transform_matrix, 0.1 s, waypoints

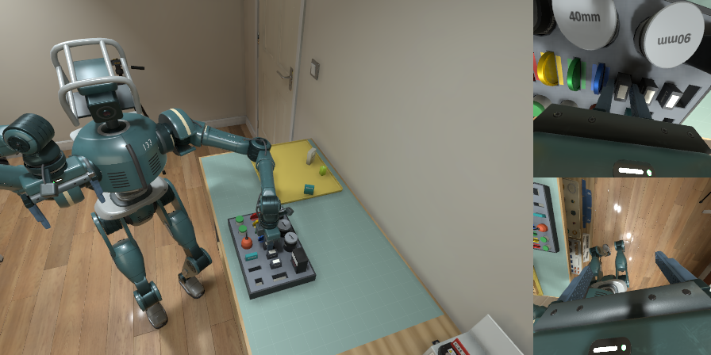R 355 -218 455, 0 0 -100, 0 -100 0, 110. L 522 261 57, 0 0 -100, 91 -42 0, 28. Base. Camera 1002 -220 984, -54 52 -66, 68 73 2
right matrix: 1.000 0.000 0.000 0.355 0.000 -1.000 0.000 -0.218 0.000 0.000 -1.000 0.455; gripper: 0.110
left matrix: 0.419 0.908 0.003 0.522 0.908 -0.419 0.004 0.261 0.004 0.001 -1.000 0.057; gripper: 0.028
base: 0.000 0.000 0.000

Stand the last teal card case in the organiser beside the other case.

left matrix: 0.418 0.908 -0.006 0.519 0.908 -0.418 0.001 0.270 -0.001 -0.006 -1.000 0.090; gripper: 0.027
base: 0.000 0.000 -0.001
